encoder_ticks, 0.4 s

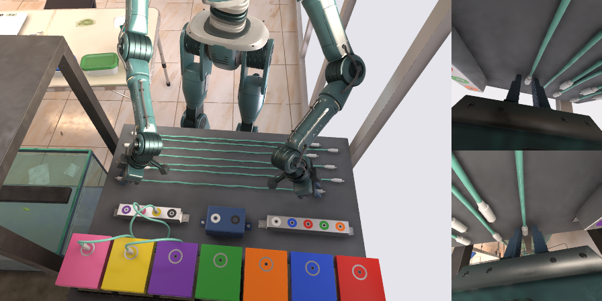R joints 47 -6 -48 35 -4 -83 -75, 582 -145 18, 24 -52 -82, 91 41 1, 22. L joints 31 41 -49 74 23 -97 -52, 434 444 18, -13 56 -82, -97 -24 -1, 22. Torso joints 482. Base. Camera 896 310 881, -50 -17 -85, -32 95 -1
2582,1977,1506,2450,1998,1107,1191,22,2406,2513,1494,2889,2313,948,1457,22,482,0,0,2048

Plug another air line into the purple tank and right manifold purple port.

2588,1967,1506,2420,1997,1125,1194,22,2409,2504,1493,2870,2311,955,1458,22,481,0,0,2048
